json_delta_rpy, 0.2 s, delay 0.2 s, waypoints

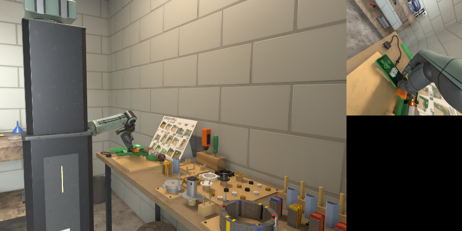R 263 -488 71, 5 -34 -94, 100 1 5, 10, tips 20 36 148, 21 75 150, 8 54 76, -14 52 68. Base. Camera -1209 154 431, 83 -56 -9, -56 -83 1

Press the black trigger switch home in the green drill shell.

{"arm": {"position": {"x": 0.4, "y": -1.2, "z": -4.9}, "rotation": {"roll": -0.6, "pitch": 0.0, "yaw": -0.5}, "grip": 0.00, "thumb": {"thumb_x": 2.3, "thumb_y": 18.6, "thumb_z": -5.2}, "index": {"index_x": 2.8, "index_y": -17.4, "index_z": -6.1}, "middle": {"middle_x": -0.1, "middle_y": -0.8, "middle_z": 0.6}, "ring": {"ring_x": 0.0, "ring_y": 0.1, "ring_z": 0.0}}, "base": {"forward": 0.5, "left": 0.0, "turn_left": 0.0}}
